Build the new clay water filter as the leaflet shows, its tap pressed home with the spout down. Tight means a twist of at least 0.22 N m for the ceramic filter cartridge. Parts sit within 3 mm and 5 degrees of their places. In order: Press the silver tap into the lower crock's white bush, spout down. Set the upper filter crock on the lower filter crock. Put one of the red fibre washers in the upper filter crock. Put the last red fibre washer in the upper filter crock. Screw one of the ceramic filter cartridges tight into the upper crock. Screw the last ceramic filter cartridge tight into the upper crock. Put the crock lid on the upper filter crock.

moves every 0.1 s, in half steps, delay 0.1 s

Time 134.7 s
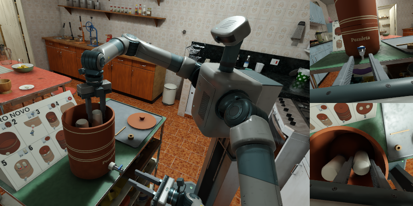C527 R445610412500600500578500562047e467538495 L491658380408499540540500592044e575617283

R502498503500638500500
R502498503500638500500
R502498503500638500500e511468488
R502498503500638500500
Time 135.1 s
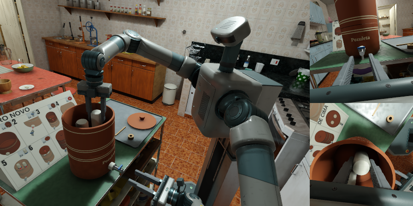C527 R445610412500600500599500487047e469533494 L491658380408499540540500592044e575617283

R502498503500638500500
R502498503500638500500
R502498503500638500500
R502498503500638500500e518464479
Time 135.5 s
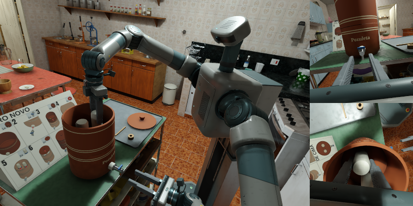C527 R445610412500600500560500420047e471527492 L491658380408499540540500592044e575617283

R502498503500638500500
R502498503500638500500
R502498503500638500500
R502498503500638500500
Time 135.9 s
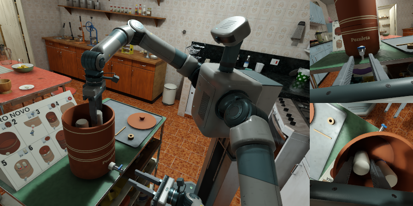C527 R445611412500600500483500401047e474520490 L491658380408499540540500592044e575617283

R502498503500638500500
R502498503500638500500e526460467
R502498503500638500500
R502498503500638500500
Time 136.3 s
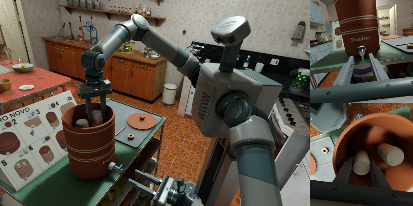C527 R445611412500600500418500443047e478514486 L491658380408499540540500592044e575617283

R502498503500610500500
R502498503500566500500
R502498503500528500500
hold
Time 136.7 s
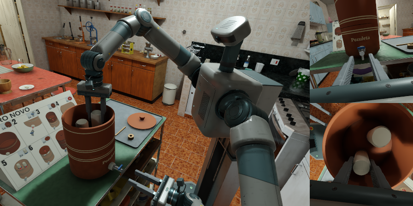C527 R445611412500600500400500506047e482508481 L491658380408499540540500592044e575617283

hold
hold
R502498503500500500510
R502498503500500500509
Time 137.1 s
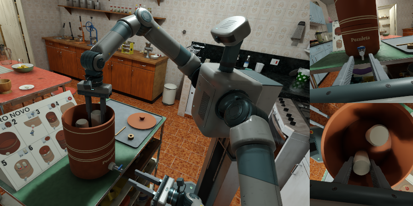C527 R445611412500600500400500510047e483508480 L491658380408499540540500592044e575617283

hold
hold
R501496502500490500500
R503498501500450500500
R502498503500408500500
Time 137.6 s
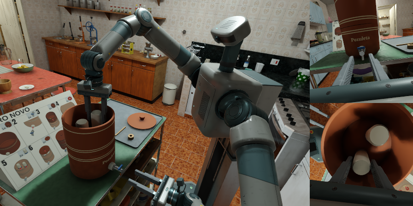C527 R445611412500600500400500508056e483508480 L491658380408499540540500592044e575617283

R502498503500378500500
R502498503500366500500
R502498503500364500500
R501498502500362500500
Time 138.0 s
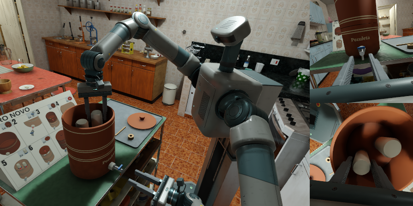C527 R445611412500600501413501450056e479513485 L491658380408499540540500592044e575617283

R501500502500362500500
R501498502498362501500
R502498503498362501500e480538517
R502498503500362500500
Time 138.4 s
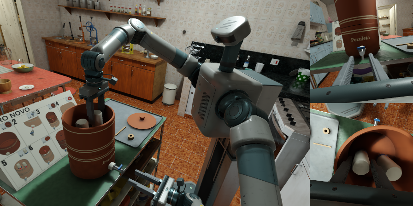C527 R445611412500600501476501403056e474521489 L491658380408499540540500592044e575617283

R502498503500362500500
R501500502500362500500
R501498502500362500500
R502500503500362500500
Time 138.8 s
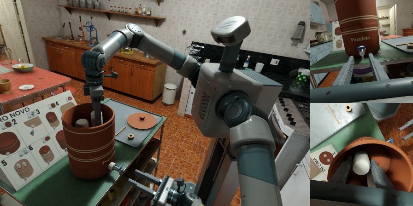C527 R445611412500600500553500415056e471527492 L491658380408499540540500592044e575617283

R502498503500362500500e487534506
R502498503500362500500
R503498501500362500500
R503498501500362500500
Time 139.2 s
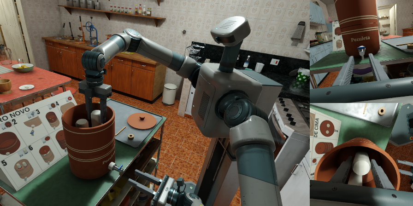C527 R445611412500600500598500480056e469532494 L491658380408499540540500592044e575617283

R503498501500360500500e490530504
R502498503500360500500
R502498503500362500500
R502500503500372500500
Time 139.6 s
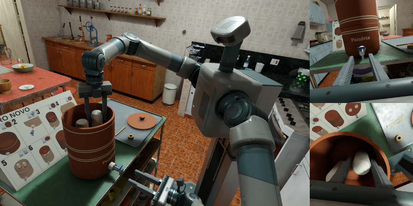C527 R445611412500600500582501557056e467537495 L491658380408499540540500592044e575617283

R502498503500412500500
R502500503500454500500
R501498502500484500500
hold
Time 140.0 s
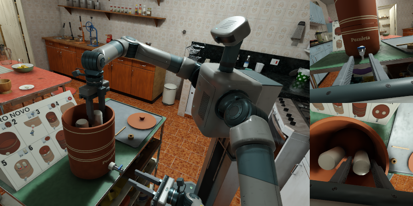C527 R445611412500600500538500593056e466541495 L491658380408499540540500592044e575617283

hold
R502498503500500500460
R502498503500500500460
R502498503500500500460
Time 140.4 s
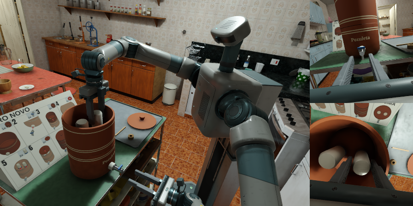C527 R445611412500600500536500593056e466541495 L491658380408499540540500592044e575617283

R502498503500500500490
R502498503500510500490
R502498503500548500490e504486495
R502498503500588500500
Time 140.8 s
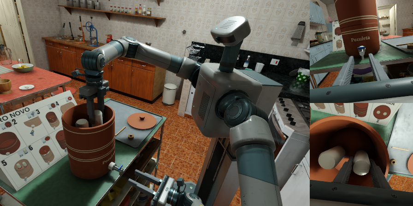C527 R445611412500600500539500592047e466541495 L491658380408499540540500592044e575617283

R502498503500618500500
R502498503500628500500
R502498503500632500500
R502498503500634500500
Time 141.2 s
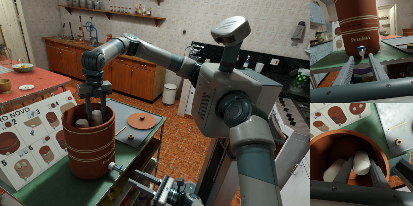C527 R445611412500600500587500549047e467538495 L491658380408499540540500592044e575617283

R502498503500634500500e510470489
R502498503500634500500
R502498503500632500500
R502498503500632500500
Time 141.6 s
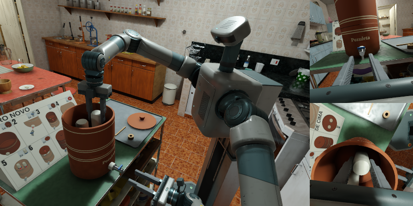C527 R445611412500600500597500474047e469533494 L491658380408499540540500592044e575617283

R502498503500634500500
R502498503500634500500e514468484
R502498503500634500500
R502498503500632500500
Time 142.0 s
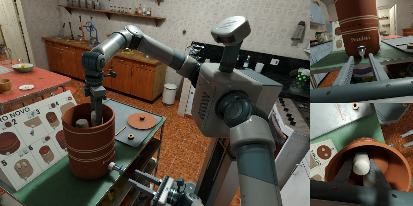C527 R445611412500600500559500419047e471528493 L491658380408499540540500592044e575617283

R502498503500632500500
R502498503500634500500
R502498503500634500500e520464476
R502498503500634500500
